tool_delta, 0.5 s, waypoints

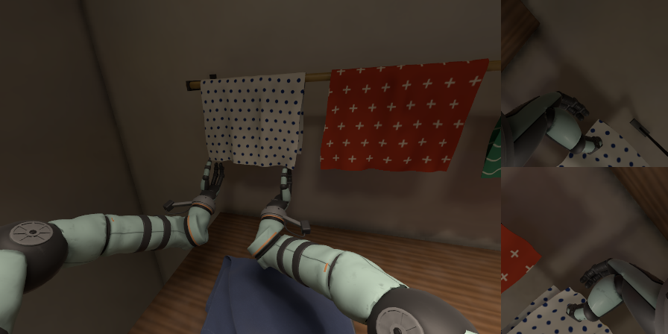R 83 229 519, 15 -87 46, 26 49 83, 41, tips 13 13 104, 18 66 105, 3 67 105. L -123 222 583, 15 -87 47, -26 -50 -83, 40, tips 13 -14 104, 18 -66 105, 4 -67 105. Base. Head 11 5. Camera 1258, -2 37 93, 100 6 0

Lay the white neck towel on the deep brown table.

R499503516501500500501t500499500i500500500m500500500 L498502515498500500502t500502500i500499500m500500500 B500500500
